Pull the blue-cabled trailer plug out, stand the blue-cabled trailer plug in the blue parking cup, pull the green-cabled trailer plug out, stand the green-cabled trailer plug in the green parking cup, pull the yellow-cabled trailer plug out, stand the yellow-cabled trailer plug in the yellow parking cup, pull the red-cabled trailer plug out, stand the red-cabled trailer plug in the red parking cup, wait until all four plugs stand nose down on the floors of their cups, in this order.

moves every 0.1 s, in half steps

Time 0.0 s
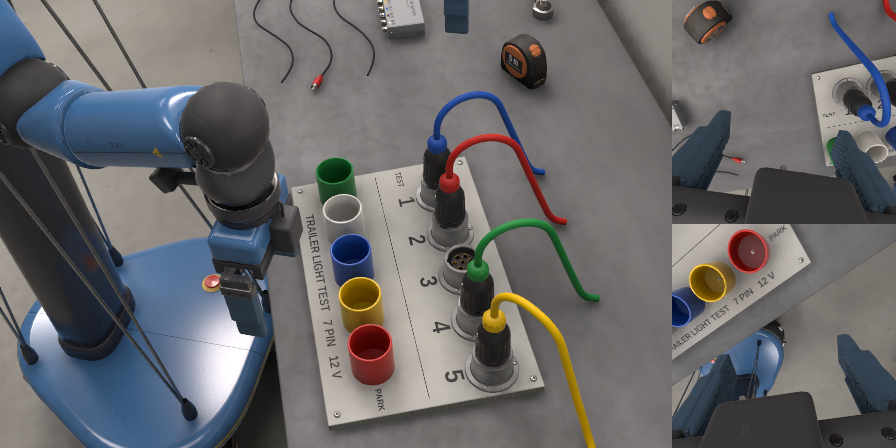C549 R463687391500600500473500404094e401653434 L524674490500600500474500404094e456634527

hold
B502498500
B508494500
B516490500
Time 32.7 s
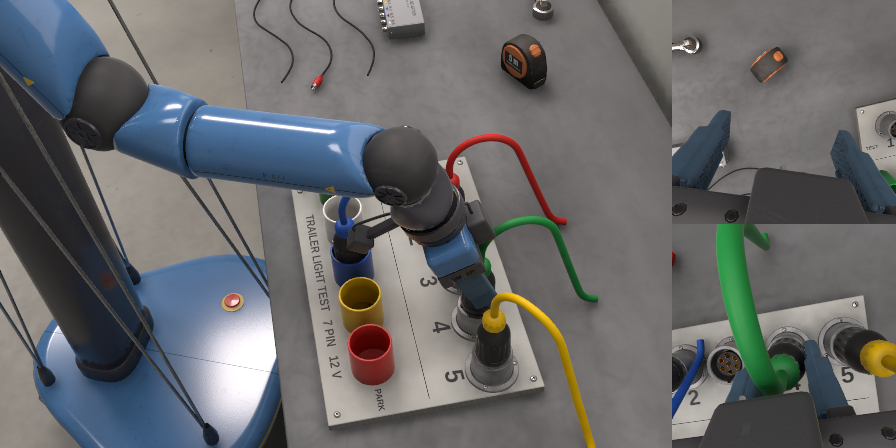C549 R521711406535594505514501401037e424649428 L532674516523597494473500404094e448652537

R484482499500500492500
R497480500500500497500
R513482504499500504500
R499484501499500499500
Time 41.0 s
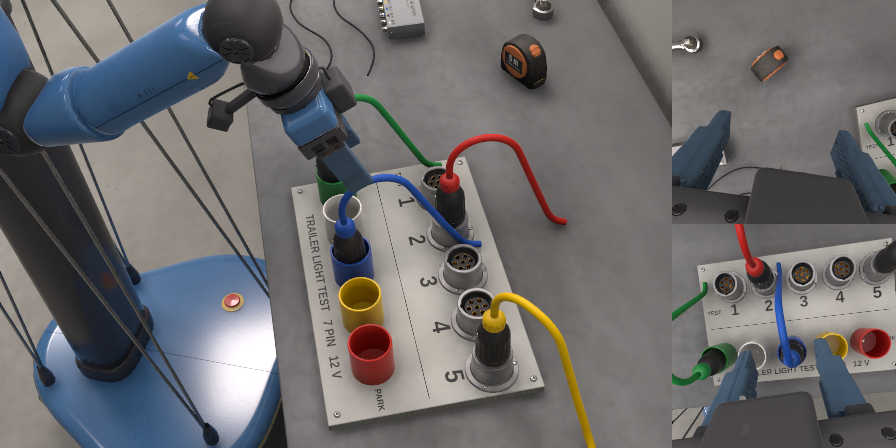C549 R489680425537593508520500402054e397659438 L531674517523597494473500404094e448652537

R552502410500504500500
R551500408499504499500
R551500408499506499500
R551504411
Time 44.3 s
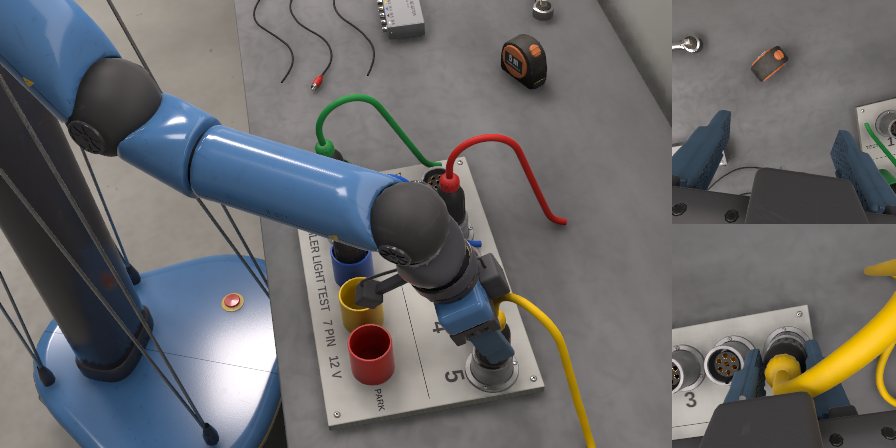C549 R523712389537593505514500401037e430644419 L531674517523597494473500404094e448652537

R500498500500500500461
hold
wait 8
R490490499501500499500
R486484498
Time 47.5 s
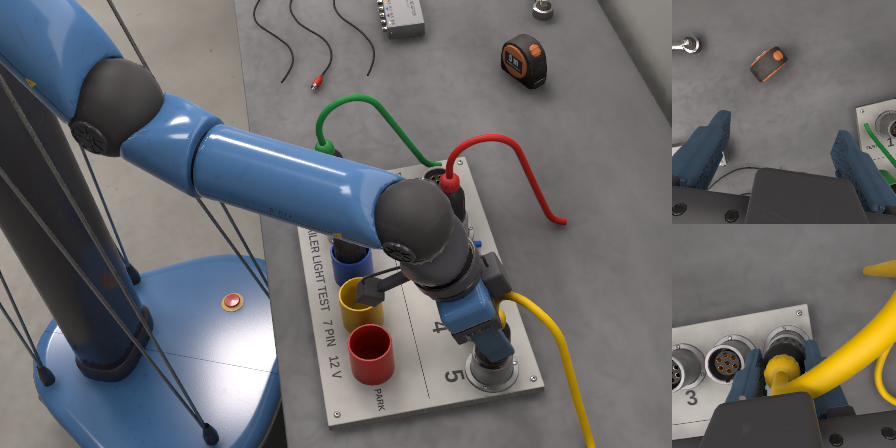C549 R523712389537593505514500401037e430644419 L532674516523597494473500404094e448652537

R497480500501500496500
R513478504499500504500
R500480503499500499500
R486482498501500490500
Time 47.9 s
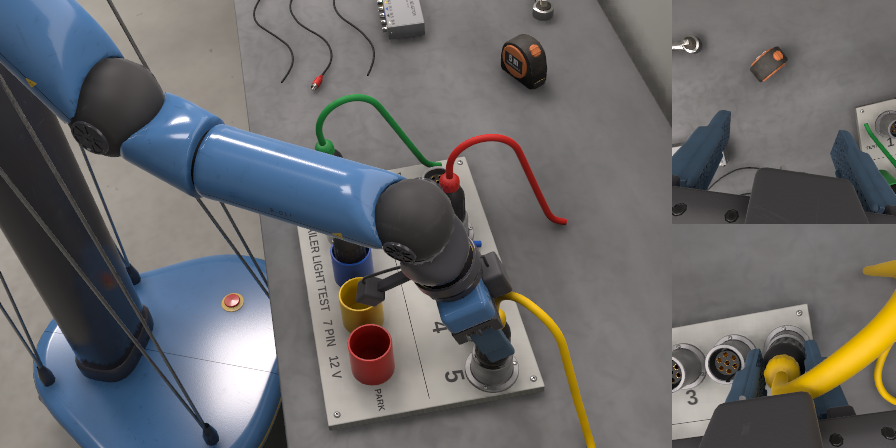C549 R523712389537593505514500401037e430644419 L532674516523597494473500404094e448653537

R497480500501500496500
R513478504499500504500
R500480503499500499500
R486482498501500490500
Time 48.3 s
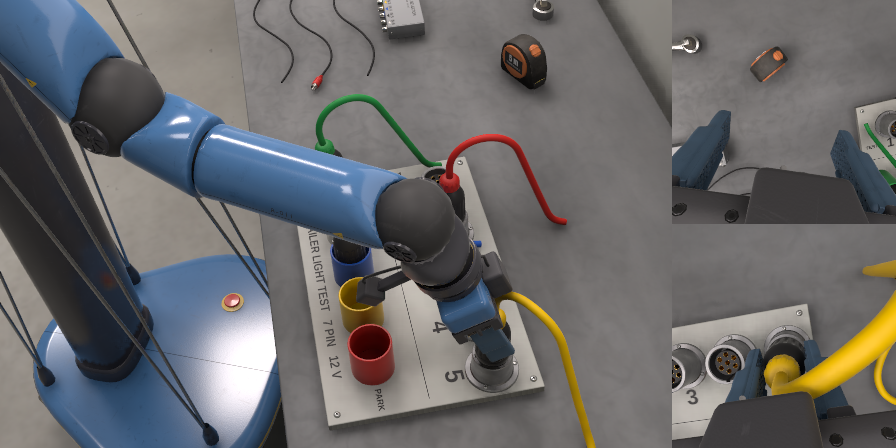C549 R523711389536593505514500401037e430644419 L532674516523597494473500404094e448653537

R497480500500500494500
R513478504497500503500
R501480501499500499500
R483480498501500490500
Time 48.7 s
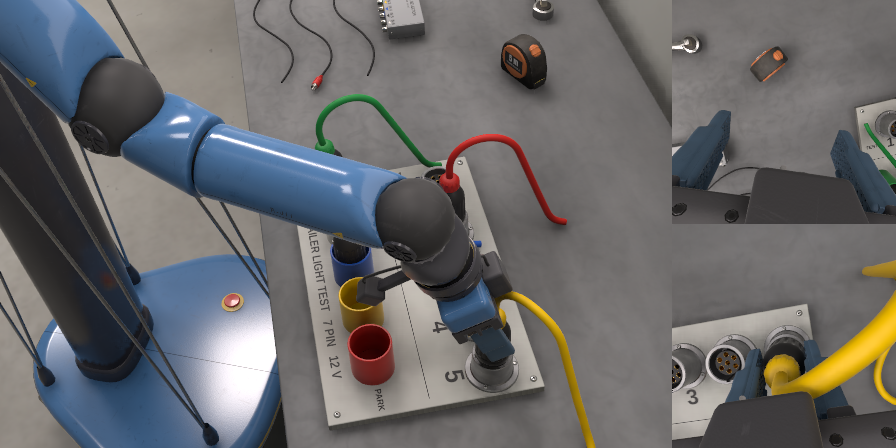C549 R523711389537593505514500401037e430644419 L532674516523597494473500404094e448653537

R490480499
R499480501499500501500
R501480501
hold
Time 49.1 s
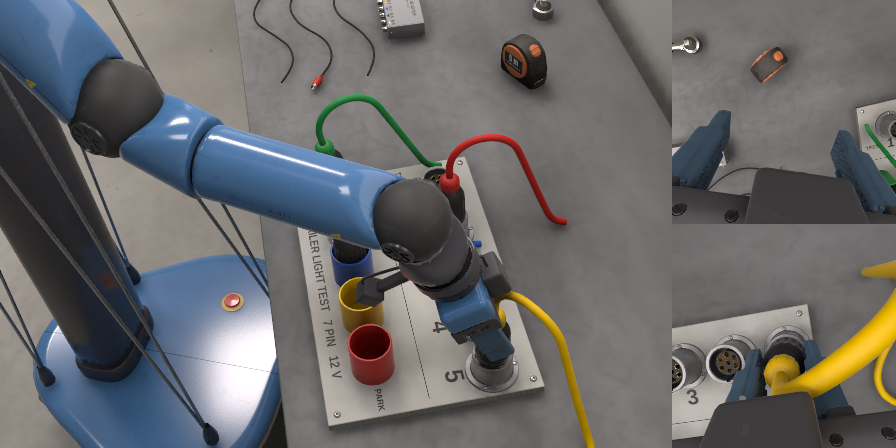C549 R523711389536593506514500401037e430644419 L532674516523597494473500404094e448652537

hold
R499480501
hold
R507480501499500499500
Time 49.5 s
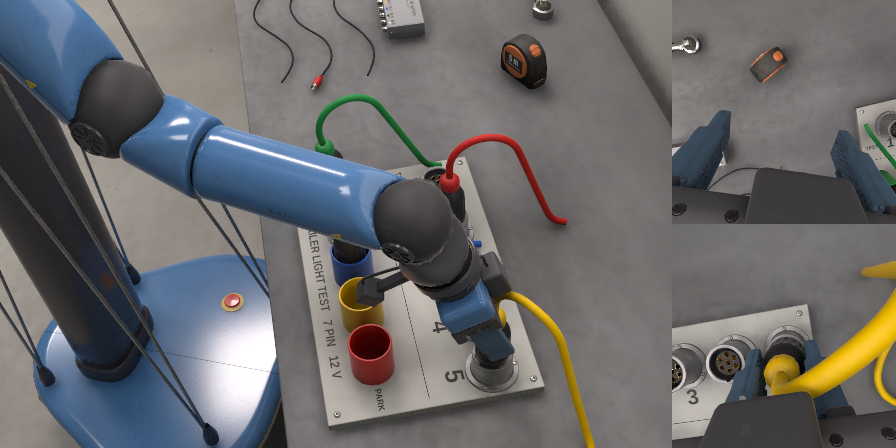C549 R523711389536593506514500401037e429644419 L532674516523597494473500404094e448652537

R511478502
R497480500500500494500
R486480498500500492500
R497478500498500496500
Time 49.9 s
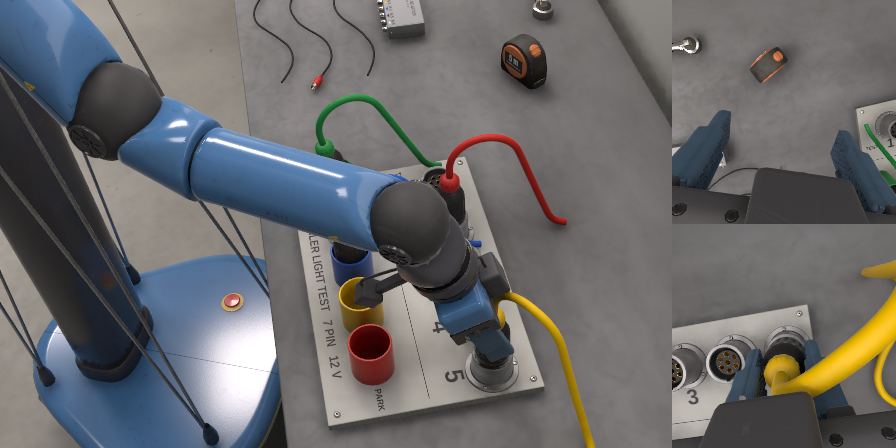C549 R523711388537593506514501401037e429645420 L532675516523597494473500404094e448653537

R512478505499500501500
R499478501500500497500
R486480498500500492500
R497478500
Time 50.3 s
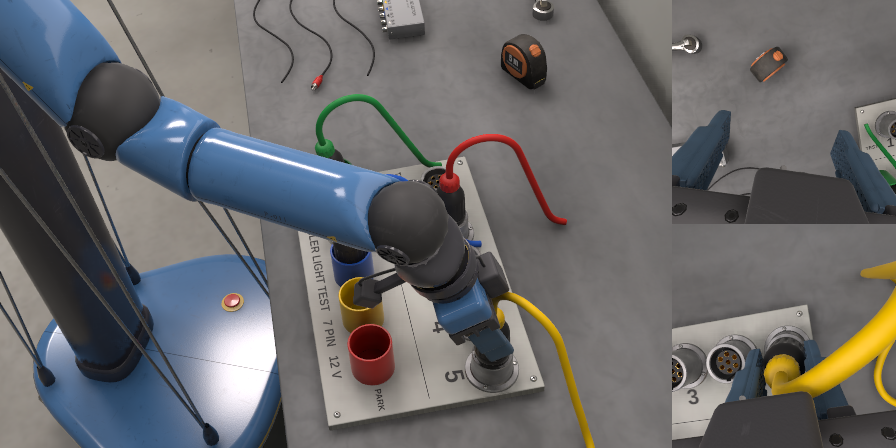C549 R523711388537593506514501401037e428645420 L532675516523597494473500404094e448653537

R513478504497500503500
R500478503499500499500
R484480499500500492500
R497480500500500497500
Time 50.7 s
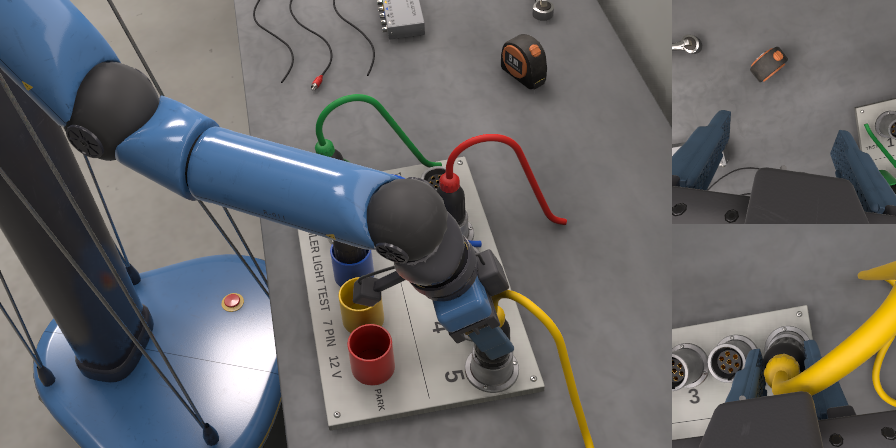C549 R522710388538592506514501401037e428645420 L532674516523597494473500404094e448652537

R513484504499500504500
R499486501499500499500
R482490499500500492500
R487492499
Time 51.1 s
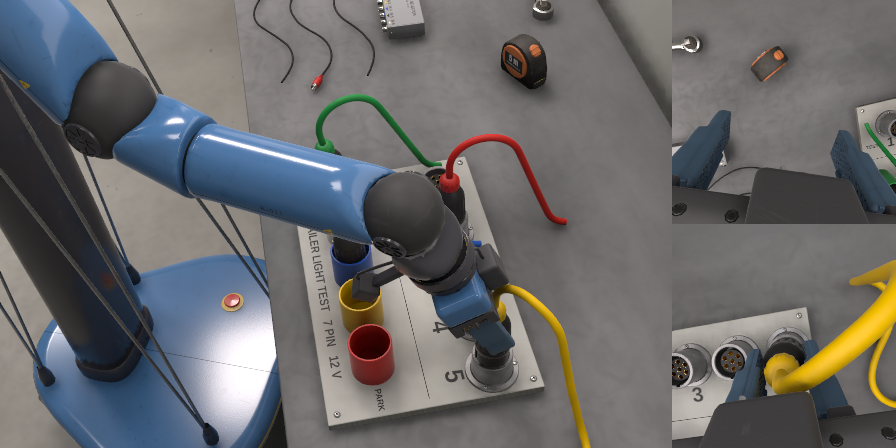C549 R522708388540592506515500401037e428645420 L531674517523597494473500404094e448652537

R497504503499500504500
hold
R499504501
hold
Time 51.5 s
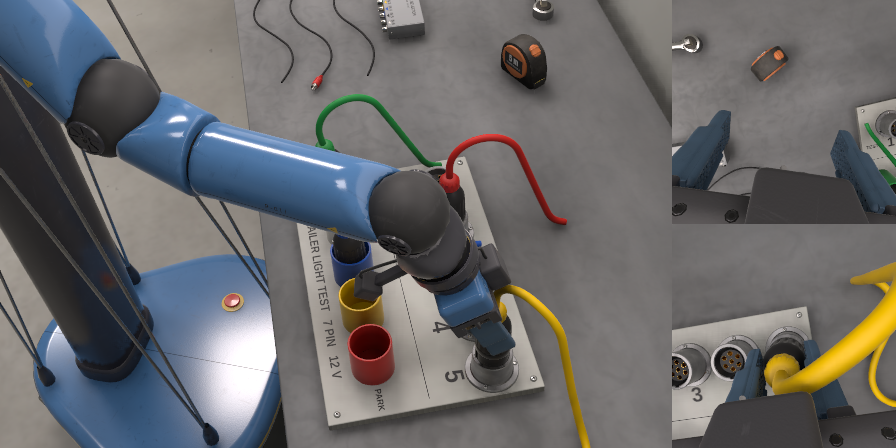C549 R523708388537593506515500401037e429645419 L532674517523597494473500404094e448652537

R499500501
R499494501
R499470501
R497446503
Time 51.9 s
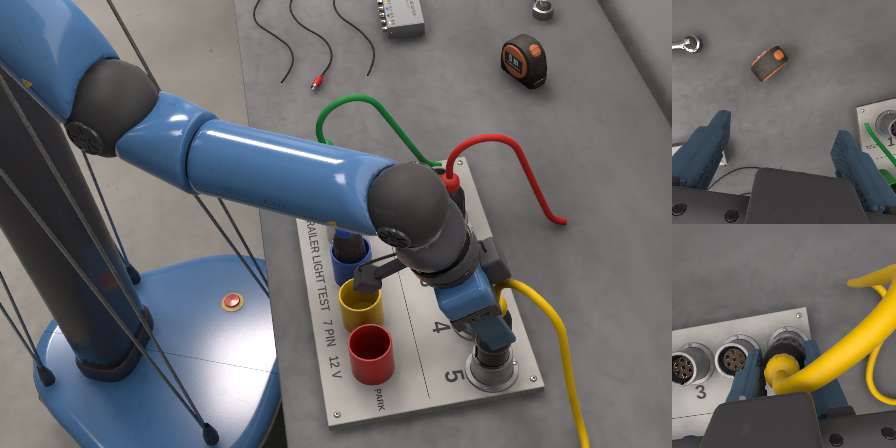C549 R523704389537593505515500401037e429645420 L531674517523597494473500404094e448652537

R492432509
R484430518
R465448541500494500500
R445470564500488500500
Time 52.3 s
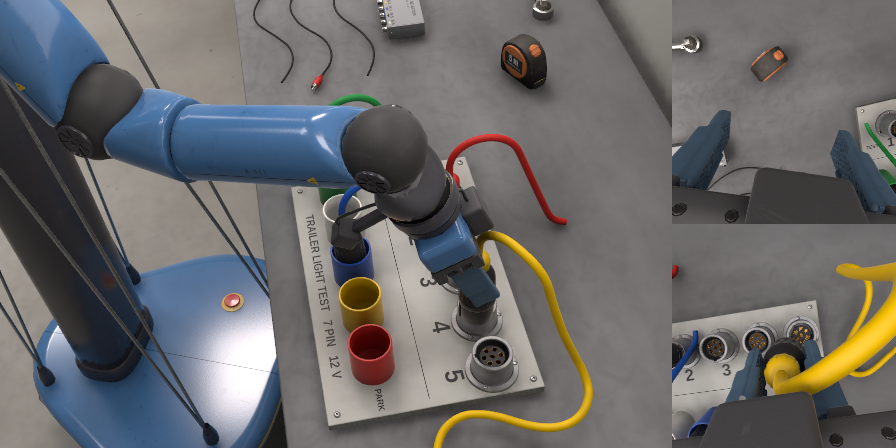C549 R517691395537593506517500402037e424648423 L532674517523597494473500404094e448652537

R436486574500486500500
R431496573500486500500
R422502559501484501500
R413504540501482501500
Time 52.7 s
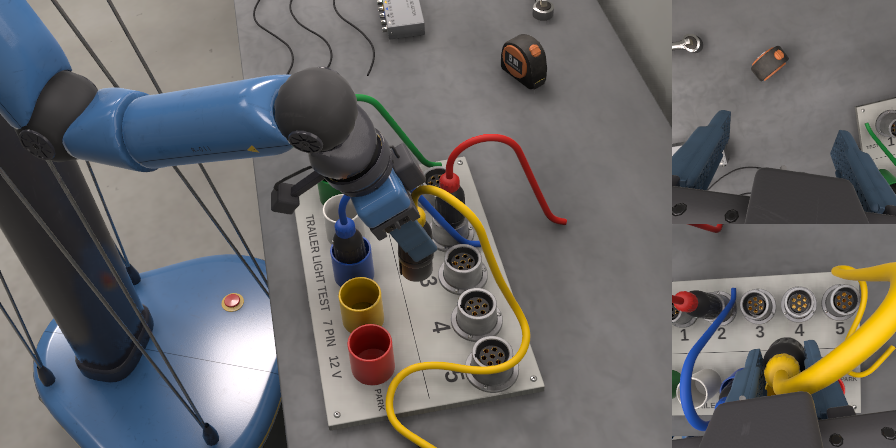C549 R501690409536593511529500404037e410656431 L531674517523597494473500404094e448652537

R413512516500480500500
R419520497500480500500
R444530493501488501500
R474534496
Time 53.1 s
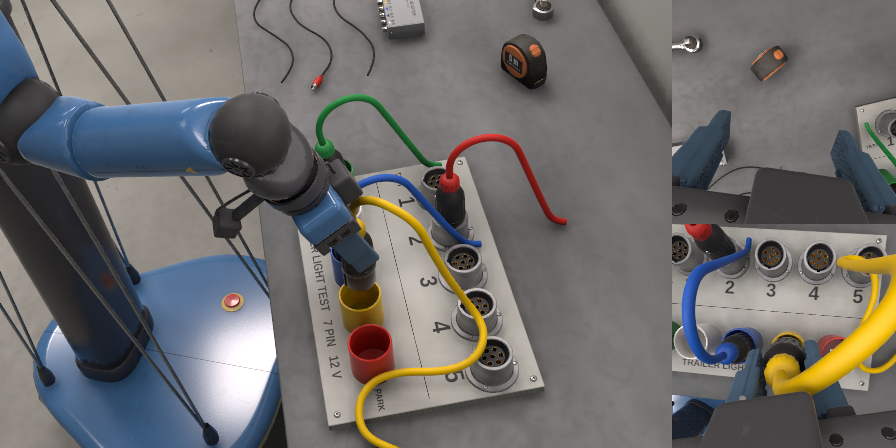C549 R486696409535593515539500408037e397659435 L531674517523597494473500404094e448652537

R492524500
hold
hold
hold
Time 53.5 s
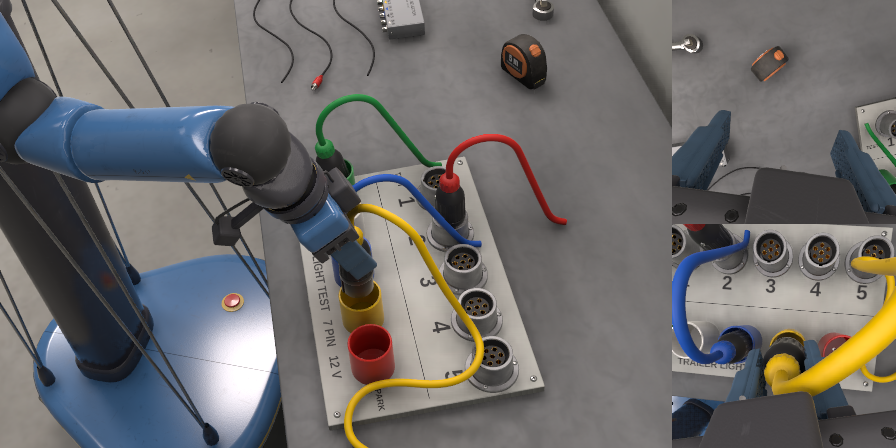C549 R486698410534593515539500408037e395660435 L532674517523597494473500404094e448652537

R499520499
R499544499
R500556500
R500554500
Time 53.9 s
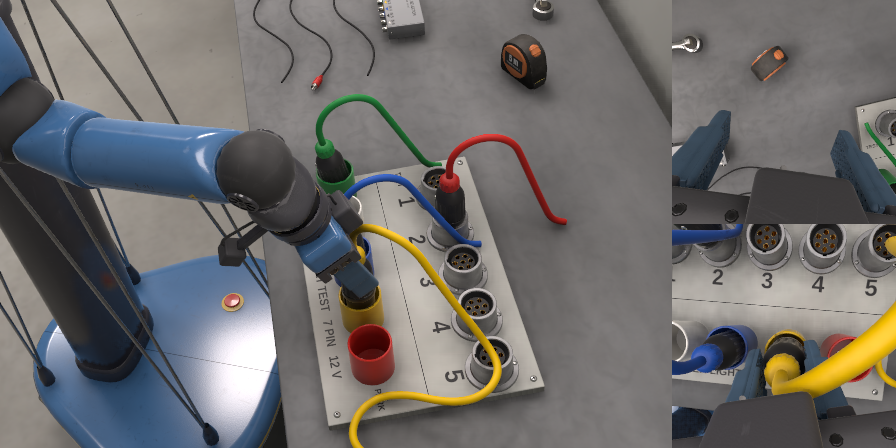C549 R486708409535593515539500408037e394660436 L531674517523597494473500404094e448652537

R500544500
R500530500
R499514501
hold
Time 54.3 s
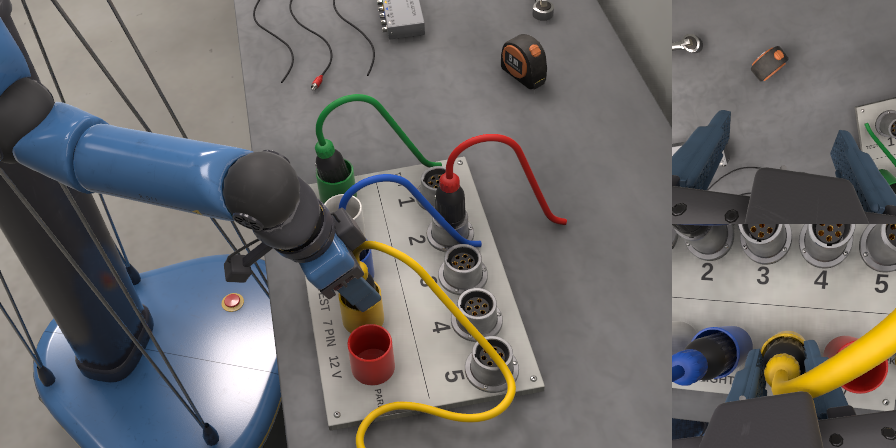C549 R486713410535593515539500408037e394660436 L531674517523597494473500404094e448652537

R497500500
hold
hold
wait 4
R500500500500498500515
